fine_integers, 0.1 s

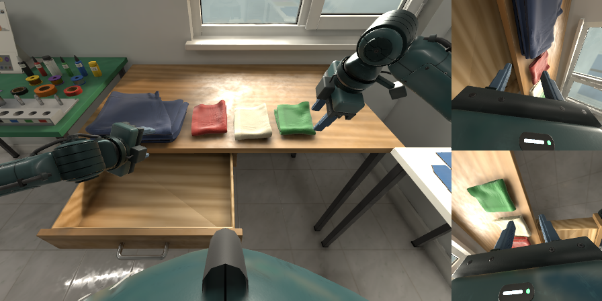R 511 -232 939, 35 6 -94, -93 10 -34, 50. L 497 214 862, 81 -14 -57, 51 -33 80, 61. Base. Head 0 46. Camera 110 0 1229, 70 0 -72, 0 -100 0
51052,-23181,93896,-19042,20878,-2770,4995,49654,21443,86187,19540,12796,8846,6131,0,0,0,-15,7985

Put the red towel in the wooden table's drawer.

51056,-23185,93902,-19040,20873,-2760,4996,52574,20181,87127,20610,12516,9374,6431,25,11,-1,-15,7980
